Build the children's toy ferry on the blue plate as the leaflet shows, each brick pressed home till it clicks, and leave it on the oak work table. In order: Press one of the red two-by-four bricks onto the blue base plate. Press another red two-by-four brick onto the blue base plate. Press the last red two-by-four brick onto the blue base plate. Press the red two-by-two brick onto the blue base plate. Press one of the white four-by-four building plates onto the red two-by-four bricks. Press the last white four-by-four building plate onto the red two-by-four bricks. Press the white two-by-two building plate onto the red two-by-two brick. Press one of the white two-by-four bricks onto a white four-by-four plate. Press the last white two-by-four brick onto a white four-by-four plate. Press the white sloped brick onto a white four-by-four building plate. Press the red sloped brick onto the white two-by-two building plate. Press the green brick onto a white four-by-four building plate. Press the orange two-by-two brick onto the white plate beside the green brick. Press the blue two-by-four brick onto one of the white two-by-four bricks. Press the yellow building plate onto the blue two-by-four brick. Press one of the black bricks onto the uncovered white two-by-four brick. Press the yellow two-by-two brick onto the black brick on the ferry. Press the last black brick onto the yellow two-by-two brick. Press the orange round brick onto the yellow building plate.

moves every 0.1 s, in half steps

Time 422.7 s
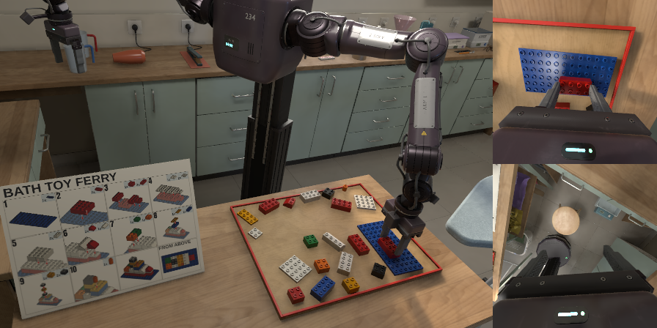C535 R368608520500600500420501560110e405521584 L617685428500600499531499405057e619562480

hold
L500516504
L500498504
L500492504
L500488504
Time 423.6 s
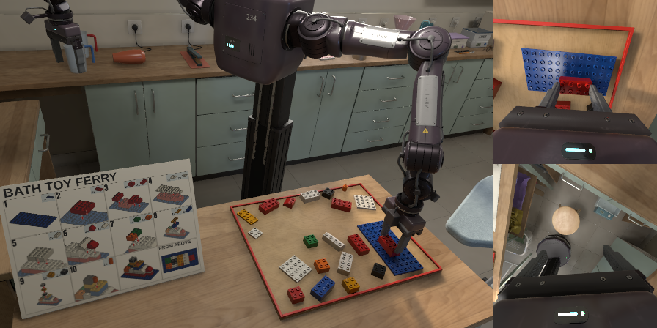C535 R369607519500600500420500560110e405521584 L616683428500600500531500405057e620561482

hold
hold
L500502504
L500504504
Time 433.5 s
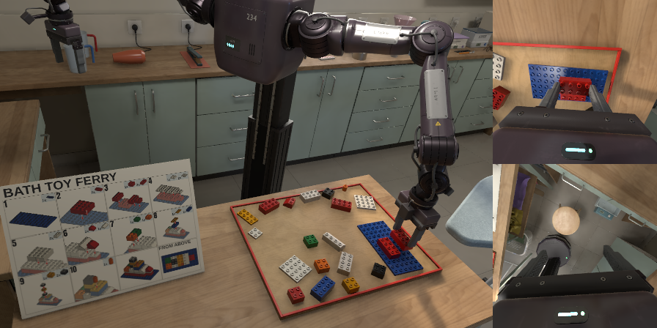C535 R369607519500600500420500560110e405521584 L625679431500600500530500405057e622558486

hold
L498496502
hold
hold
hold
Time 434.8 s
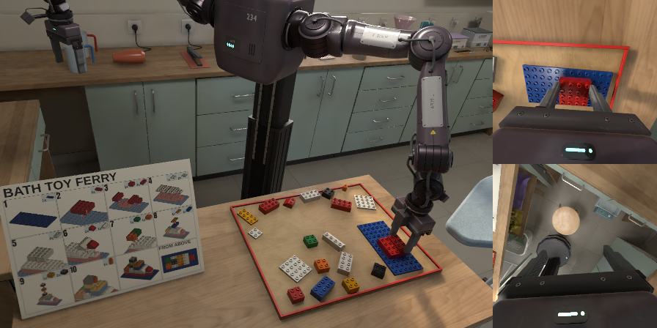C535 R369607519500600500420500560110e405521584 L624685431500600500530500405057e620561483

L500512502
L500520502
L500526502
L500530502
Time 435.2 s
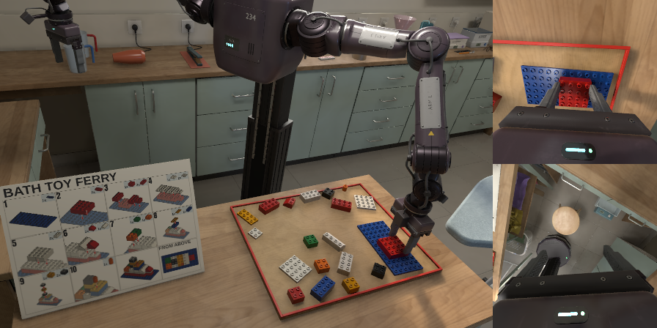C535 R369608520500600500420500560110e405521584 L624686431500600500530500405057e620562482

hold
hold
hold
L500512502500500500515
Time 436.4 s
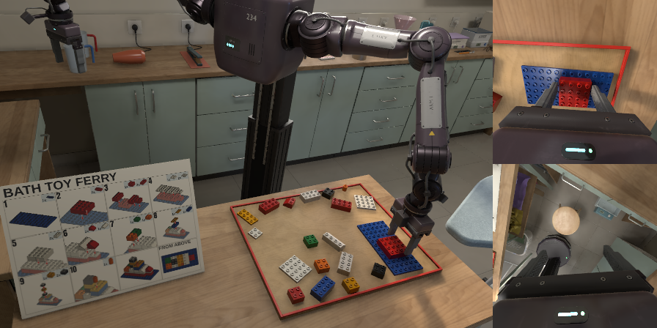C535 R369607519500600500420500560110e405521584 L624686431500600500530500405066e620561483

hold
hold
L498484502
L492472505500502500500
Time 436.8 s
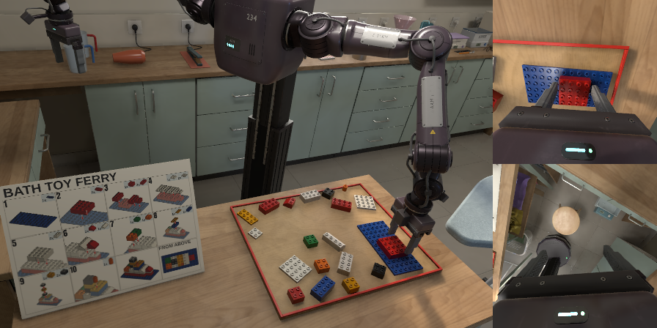C535 R369607519500600500420500560110e405521584 L624684430500600500530500405066e620560483

L465472516500512500500
L432480531500524500497
L405486540500534500507
L385492548500540500500e502500506
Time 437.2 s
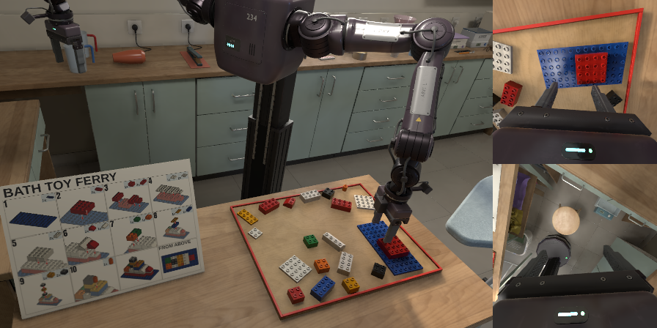C535 R369607519500600500420500560110e405521584 L607680437500600500510500401066e622557487

L379498548500544500500
L379500548500544502500
L379502550502542502500
L381502550500542500500
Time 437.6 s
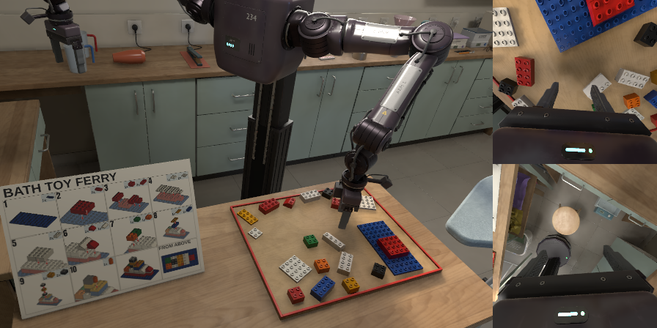C535 R369607519500600500420500560110e405521584 L584680446500600500481500402063e621558485

L381504550500544500500
L379506548500544500500
L379506548500542500500
L381506548500542500500
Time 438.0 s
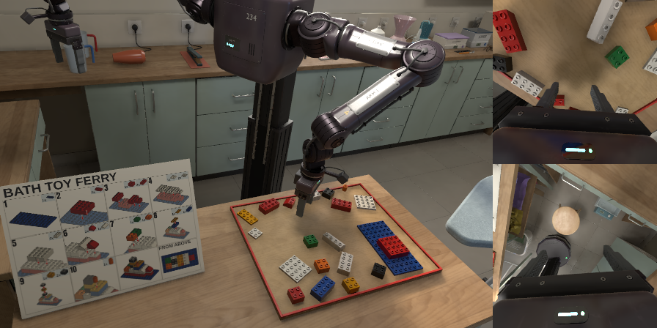C535 R369607519500600500420500560110e405520584 L554682458500600500446500416063e614567473

L387508546500540500500
L397508543500538500500
L420506533500530500500e437546450
L445506524500520500500
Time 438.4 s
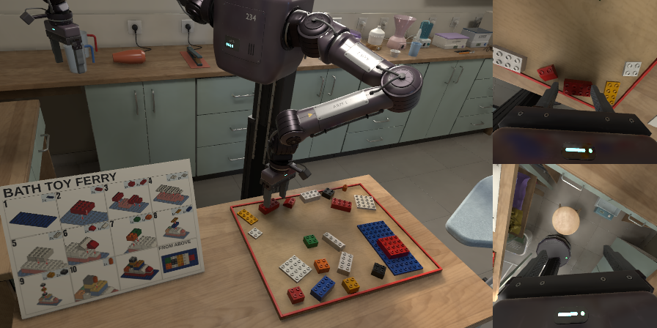C535 R369607519500600500420500560110e405520584 L533684466500600499427500432063e601580461

L473502512500510502500
hold
hold
hold
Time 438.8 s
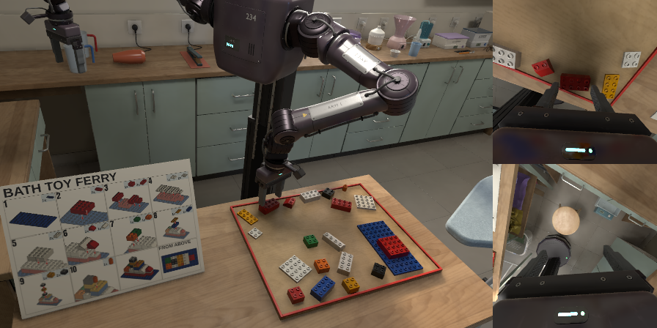C535 R369607519500600500420500560110e405520585 L531684467500600500425500434063e598582459

L502500502
hold
L502502502
hold
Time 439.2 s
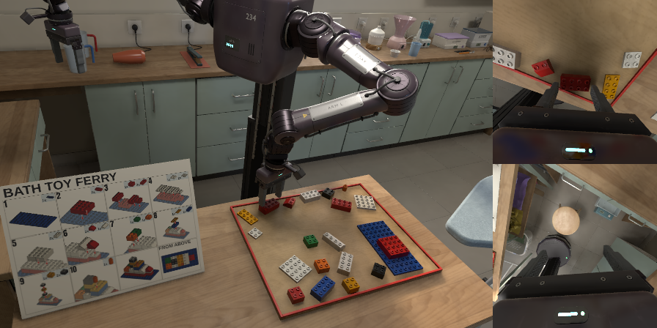C535 R369607519500600500420500560110e405521585 L531684467500600500425500434063e598582459

hold
L502500500
hold
hold
L500508500
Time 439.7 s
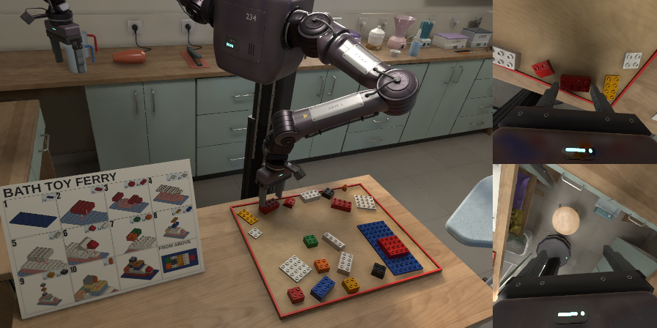C535 R369607519500600500420500560110e405521585 L531684467500600500425500434063e598582459

L500514500
L500514500500502500500
L502510500
L502506502500500500500
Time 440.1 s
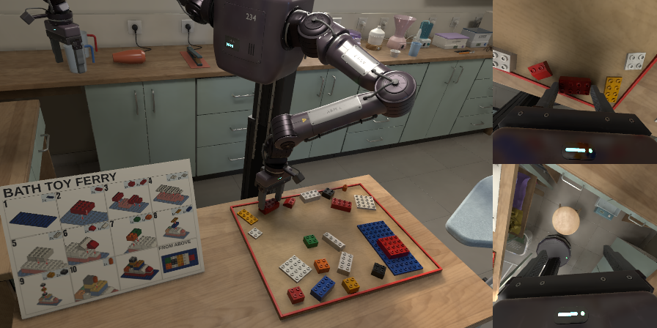C535 R369607519500600500420500560110e405521585 L531687466500600500424500435063e597583459

hold
L500500502500500500488
hold
hold
hold
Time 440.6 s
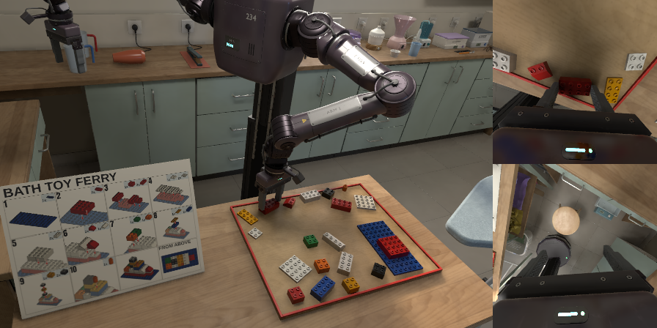C535 R369607519500600500420500560110e405521585 L531688466500600500424500435057e597583459

hold
hold
L500500502500500500493
hold
L502500502500500500504
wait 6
L500488502
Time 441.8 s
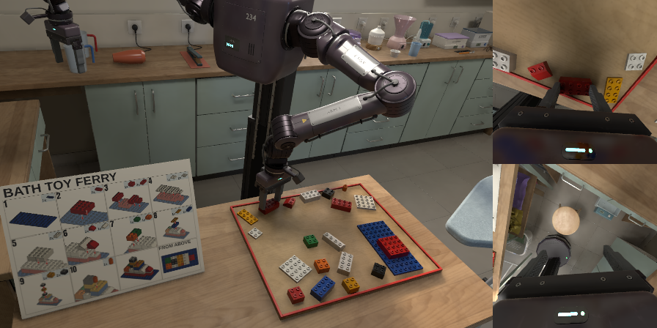C535 R369607519500600500420500560110e405521585 L531687467500600500424500435057e597583459

L506474500
L530466492500504500500
L557466486500508500500
L587472478500512500500
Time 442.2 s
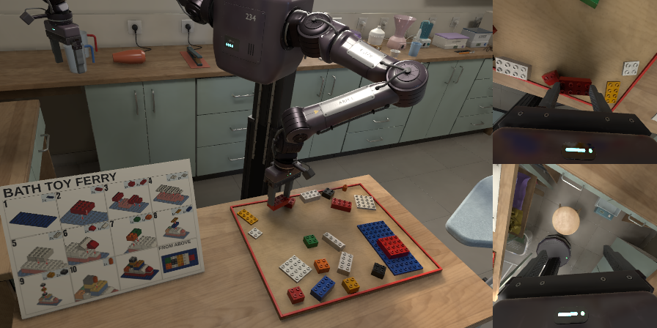C535 R369607519500600500420500560110e405521585 L540680464500600500422500438057e604577463

L604480471500514500500
L612486468500514500500
L612490468500514500500
L612492468500516500500e538452564
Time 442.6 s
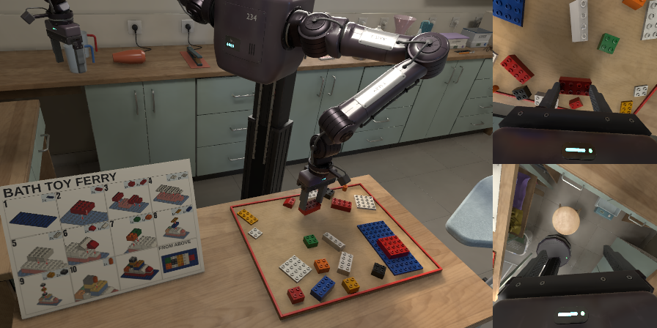C535 R369607519500600500420500560110e405521584 L565678457500600500415500447057e617564478

L612494468500516500500e532460562
L610494469500514500500
L612496470500514500500
L612498468498516500500
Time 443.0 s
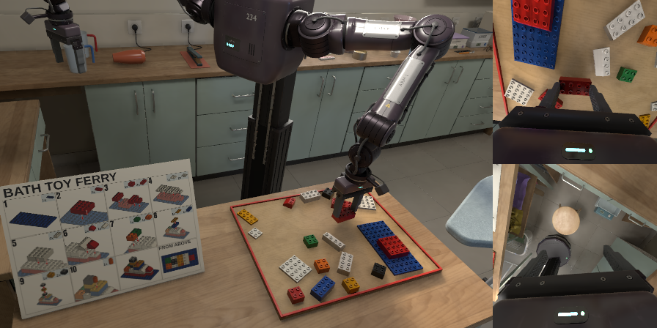C535 R369607519500600500420500560110e405521584 L589677449500600500410500457057e623555489

L610500469498516500500
L606502471500514500500
L599504475500512500500
L575504481500510498500e500508496
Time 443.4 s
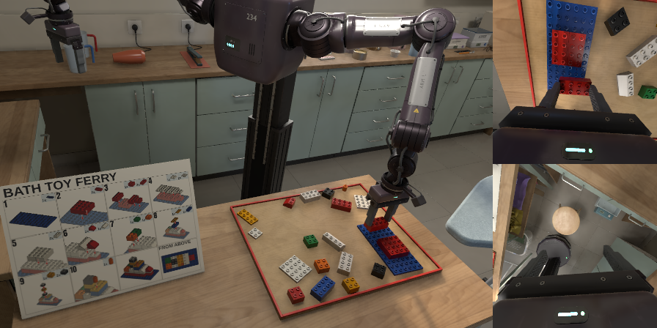C535 R369607519500600500420500560110e405521584 L612678443500600500406500467057e623552492

L549504487498508498500
L524504494
L508504501
hold
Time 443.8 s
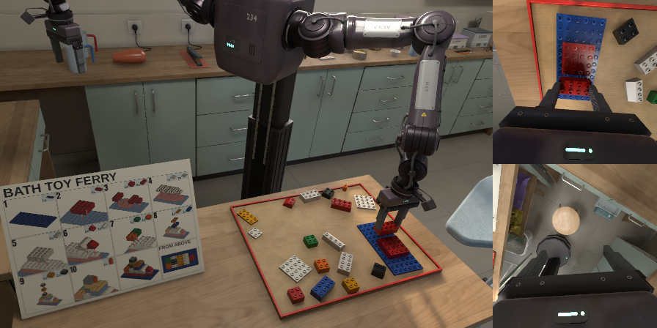C535 R369607519500600500420500560110e405521584 L617679441500600500405500469057e623553491

L498500502500500500500
hold
hold
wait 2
L498496504
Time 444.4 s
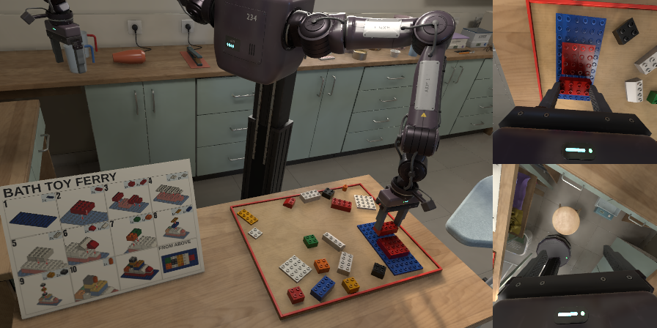C535 R369607519500600500420500560110e405521584 L616679441500600500405500469057e623553491

hold
L498496504
hold
L500498502
hold
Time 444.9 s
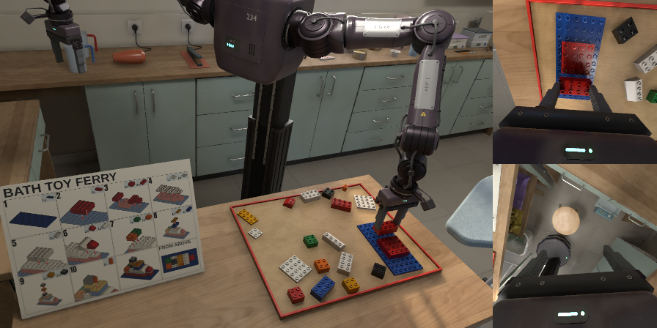C535 R369607519500600500420500560110e405521584 L616679441500600500405500469057e623553491

L500506502
L500518502
L500522502
L500520502
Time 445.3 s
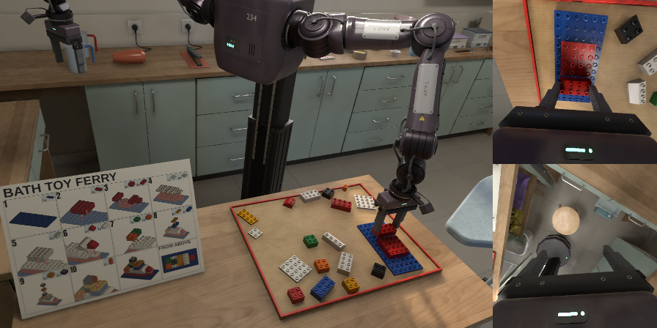C535 R369607519500600500420500560110e405521584 L616682441500600500405500469057e622555489

L500514500
L500508500
L500504498
L500504500
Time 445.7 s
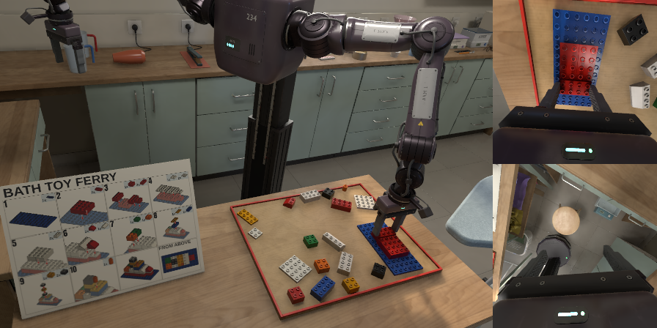C535 R369607519500600500420500560110e405521584 L616685441500600500405500469057e622556487

L500510500
L500518502
L500524502
L500530502
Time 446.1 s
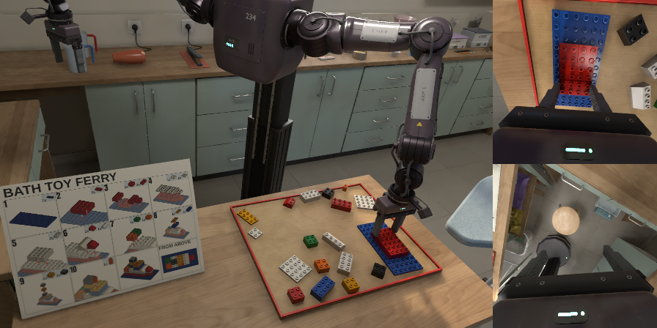C535 R369607520500600500420500560110e405521584 L616686440500600499405500470057e621557486

L500528502
hold
hold
L500514502502500502514
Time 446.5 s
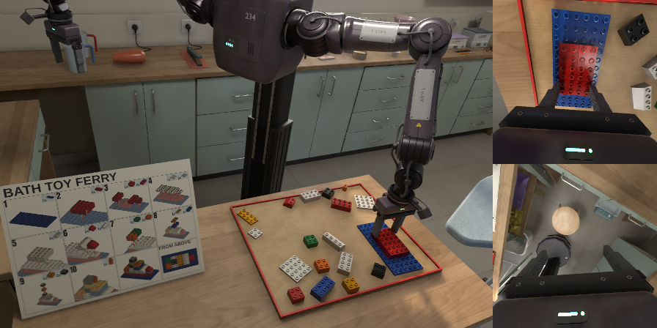C535 R368608520500600500420501560110e405521584 L616686440500600499405500469057e621557486

L500500502502500502509
L500498502
hold
L500498504500500500500
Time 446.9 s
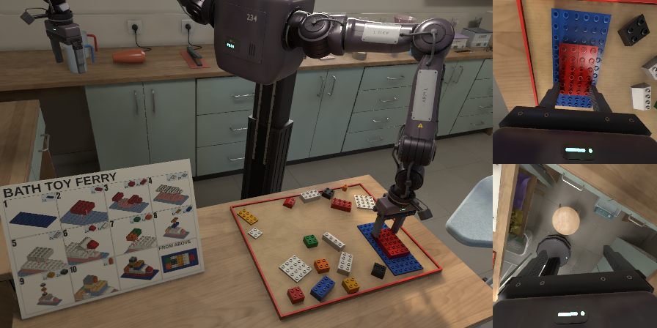C535 R369607518500600500420500560110e405521584 L616686440500600500405500469057e621556487

hold
hold
L500498502
hold
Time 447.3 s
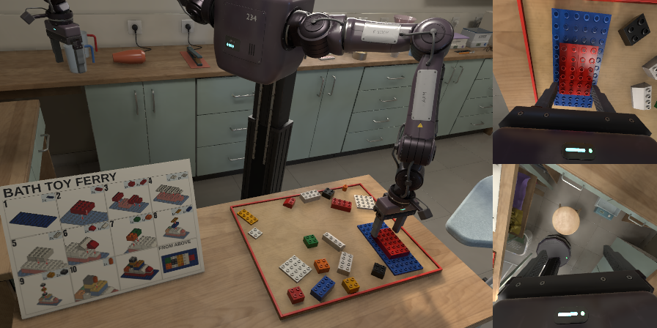C535 R369607519500600500420500560110e405521584 L617686440500600500405500469066e621556486

hold
hold
L498484502
L497472508500502500500
L480472531500514500500
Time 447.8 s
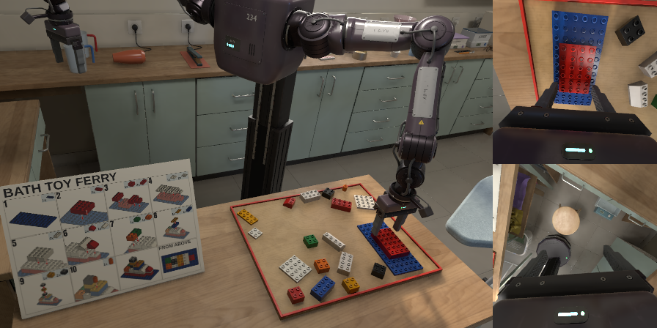C535 R369607519500600500420500560110e405521584 L616683441500600500405500470066e622555488

L458478561500528500497e508474534
L440488586500542500507e506474532
L428500599500550500500e504476524
L429510601500550500500
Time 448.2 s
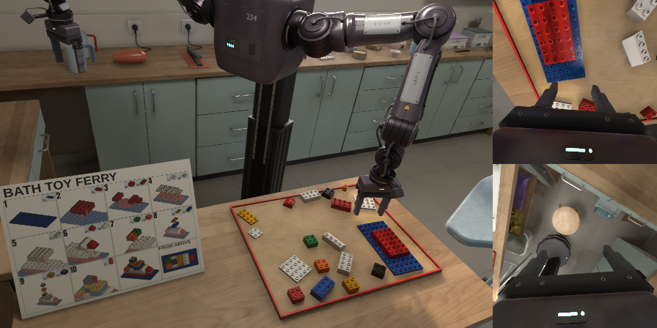C535 R369607519500600500420500560110e405521584 L604681457501600500400501499066e623549495

L434514593500546502500
L449514572500536502500
L465512548500524502500
L484506525500512500500
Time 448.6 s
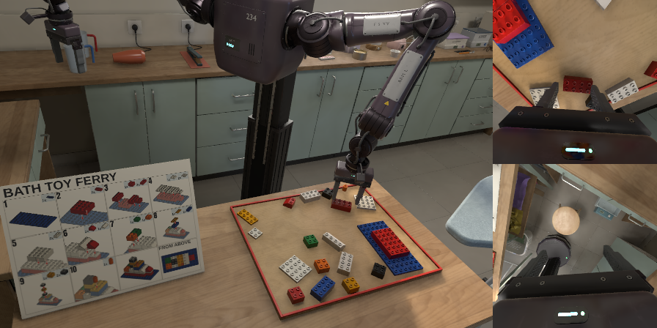C535 R369607519500600500420500560110e405521584 L592684473500600500404500527063e622548493

hold
hold
L500500502
hold
L500508500500498502500
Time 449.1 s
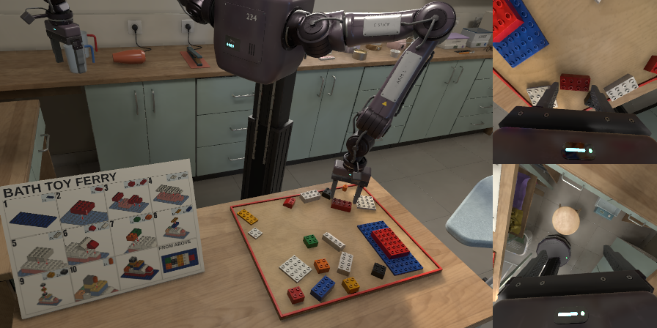C535 R369607519500600500420500560110e405521584 L592684474500600500404500528063e622548493

L500516500
L500516502500498500500
L500512502
hold
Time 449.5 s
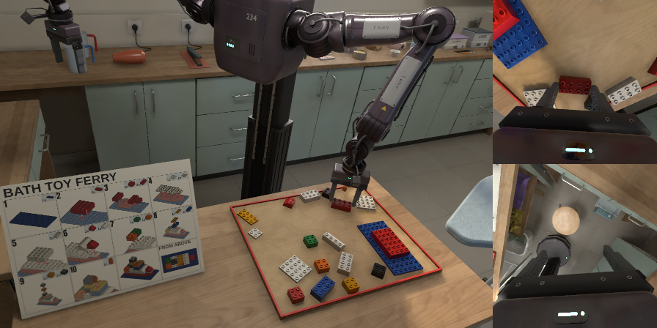C535 R369607519500600500420500560110e405521584 L592687474500600500404500527063e622550490

hold
L500498502500500500488
hold
hold
hold
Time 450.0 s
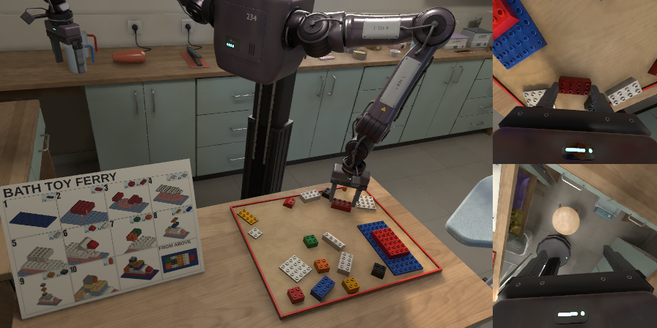C535 R369607519500600500420500560110e405521584 L592687474500600500404500527057e622550490

hold
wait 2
L500500502498500500493
L500500502498500500504
L500500502500500500500
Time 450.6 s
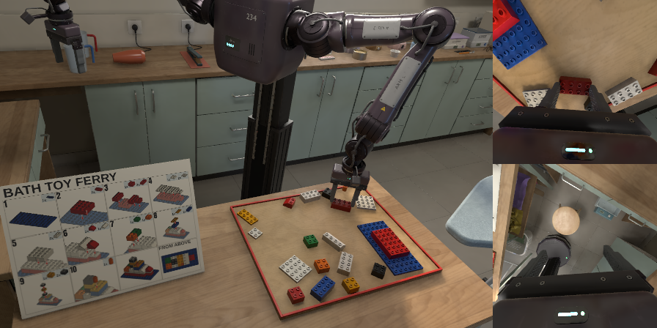C535 R369607519500600500420500560110e405521584 L592687474500600500404500527057e622550490

hold
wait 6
L502500502
hold
hold
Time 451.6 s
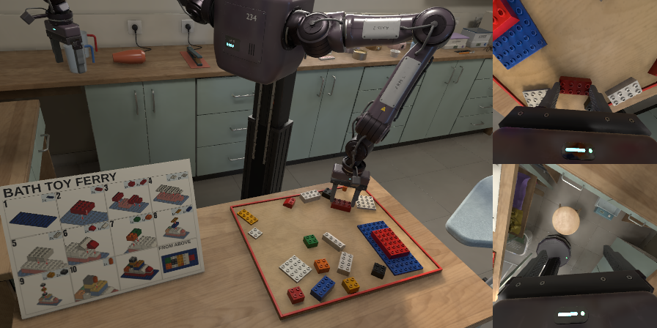C535 R369607519500600500420500560110e405521584 L592687474500600500404500527057e622550490

L502488502
L504476498
L516470475500492500500e506484524
L530468446500482500500e505492522
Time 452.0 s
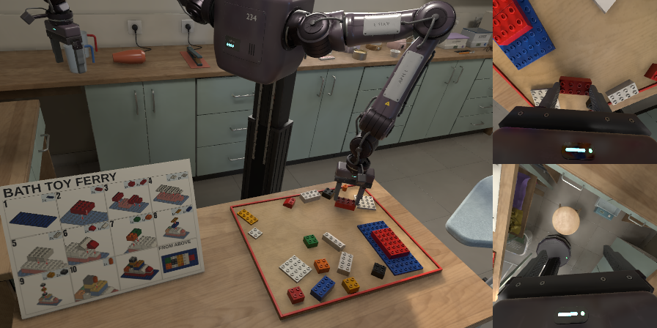C535 R369607519500600500420500560110e405521584 L594682470500600500403500523057e623548494

L545474421500476500500e505502510
L556480404500472500500e502514494
L559486398500470500500
L559488398500470500500
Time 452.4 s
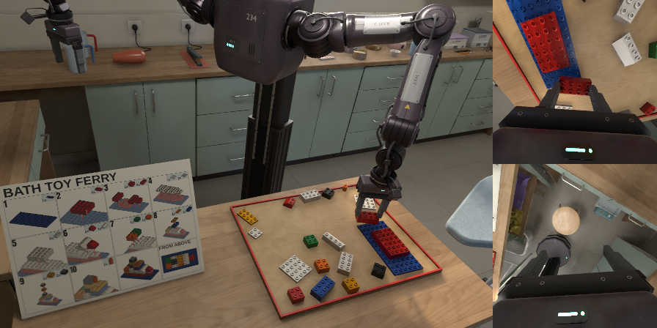C535 R369607519500600500420500560110e405521584 L605679451500600500400500504057e623550493

L559490398500470500500
L559492398500468498500
L556496404498470498500
L550500412498474498500
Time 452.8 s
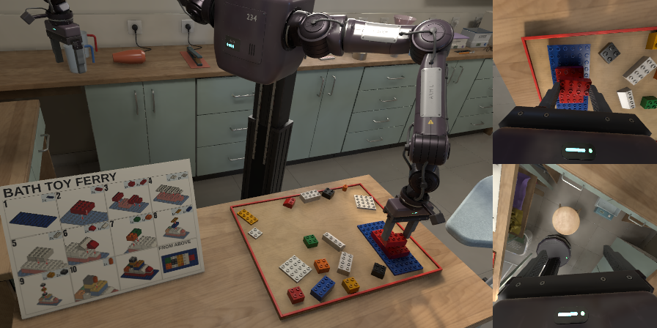C535 R369607519500600500420500560110e405521584 L619678426500600500402500478057e620557484

L540502433500480498500
L527502454500486500500
L515504479498492500500
L506504496
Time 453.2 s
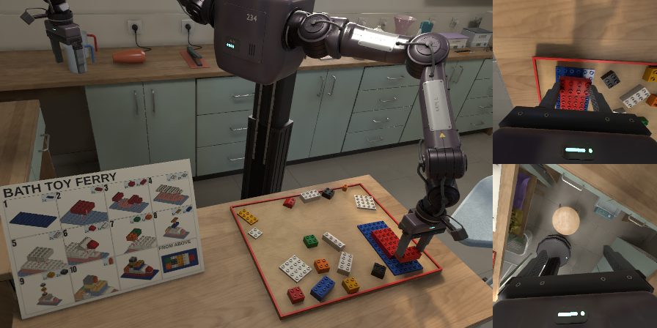C535 R369607519500600500420500560110e405521584 L624679417499600500405500469057e617563477

hold
L500498504
hold
hold
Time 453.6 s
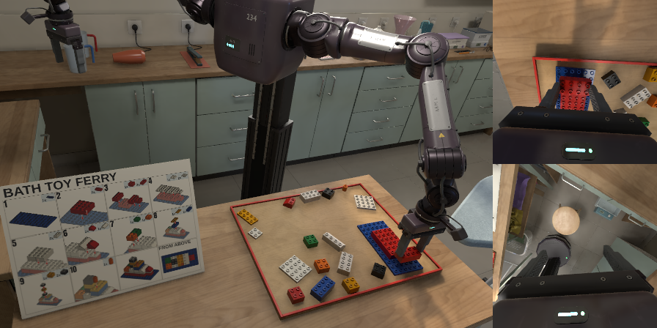C535 R369607519500600500420500560110e405521584 L624679417500600500405500469057e617564477

hold
hold
L498496504
hold
hold
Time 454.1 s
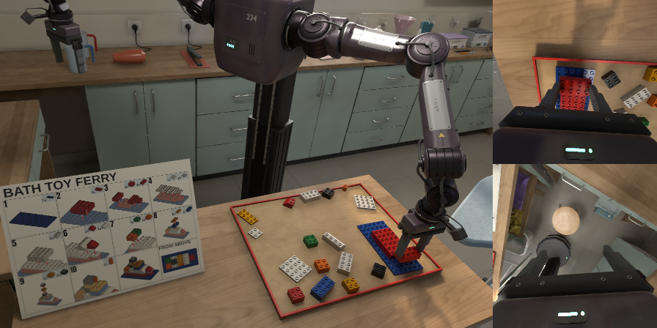C535 R369607519500600500420500560110e405521584 L624679417500600500405500469057e617563477

hold
L500510504
L500522504
L500522504
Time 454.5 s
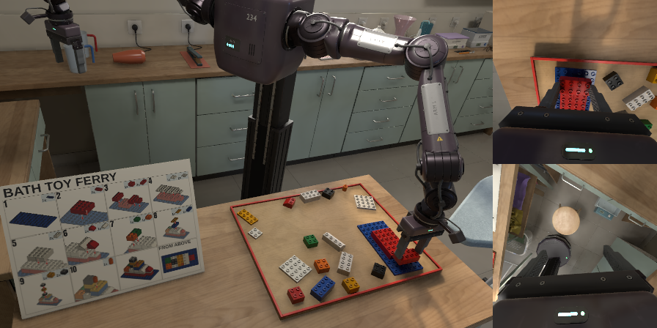C535 R369607519500600500420500560110e405521584 L624682417500600500405500469057e616564476

L498518504
L498510506
L498504506
L498504506
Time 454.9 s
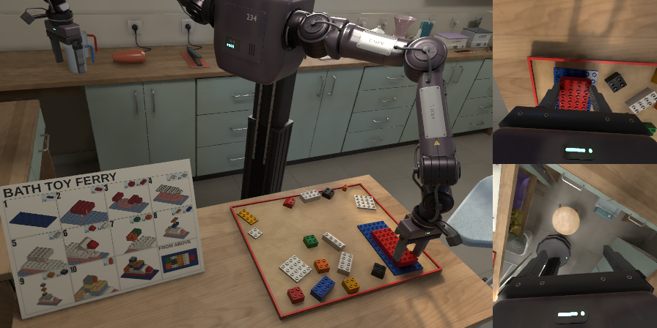C535 R369607519500600500420500560110e405521584 L624685418500600500405500469057e616566475

L498506504
L500512504
L500520504
L500526504
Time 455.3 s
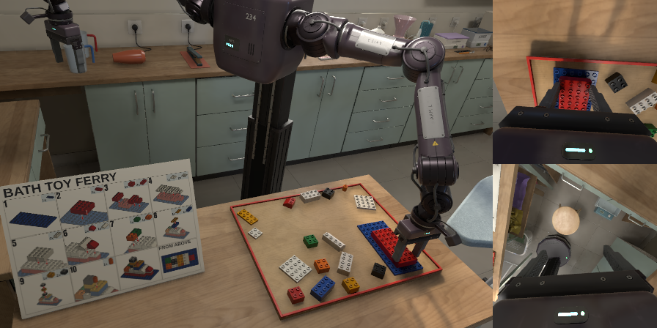C535 R369607519500600500420500560110e405521584 L624686418500600499405500469057e615566475

L500530504
L500526504
hold
hold
L500512504502500500514
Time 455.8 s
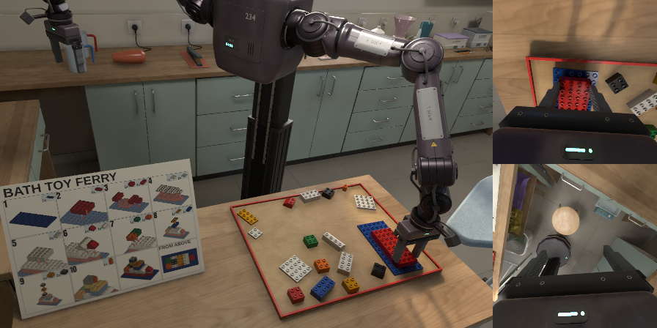C535 R368608520500600500420500560110e405521584 L624686418500600499405500469057e615567474

L500500504502500500509
L500498504
L500496504
hold
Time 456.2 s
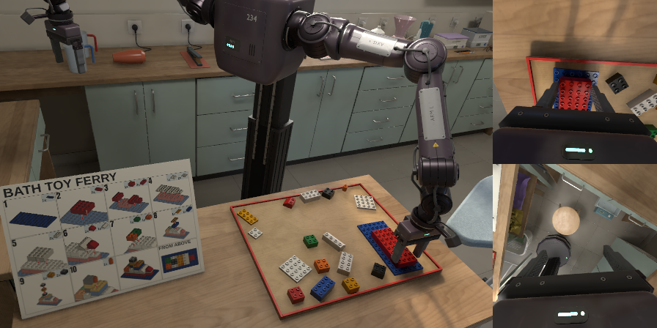C535 R369607518500600500420500560110e405521584 L624686418500600500405500469070e616566475

hold
hold
hold
hold
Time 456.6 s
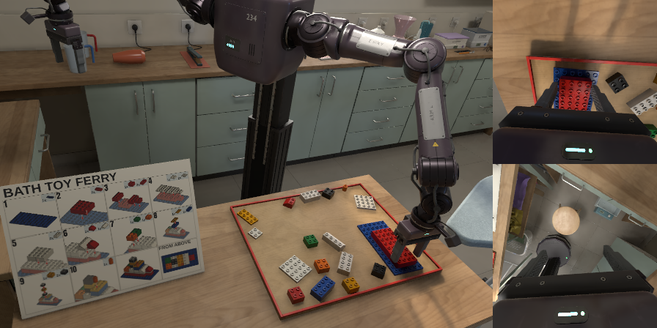C535 R369607519500600500420500560110e405521584 L624686418500600500405500469066e616566475

L498486502
L492474501
L465472490
L434476476500498500465
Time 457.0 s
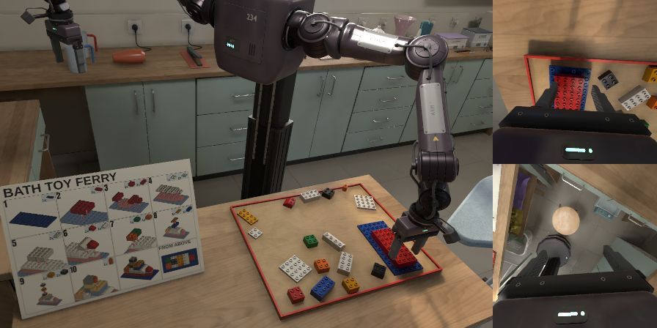C535 R369607519500600500420500560110e405521584 L619681416500600500405500469066e616565476

L401486463500496500500
L385494456500496500500
L379500454
L381500454500496500500
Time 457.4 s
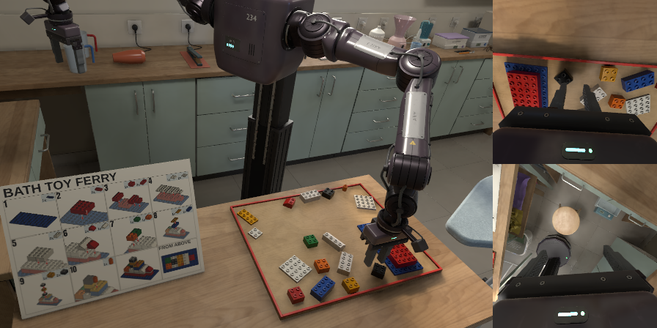C535 R369607519500600500420500560110e405521584 L597680407500600500406500467032e611571469

L379502454e442542448
L379502454500496500500e430538445
L381502452500496500500e418538443
L381506456500496500500e410538448
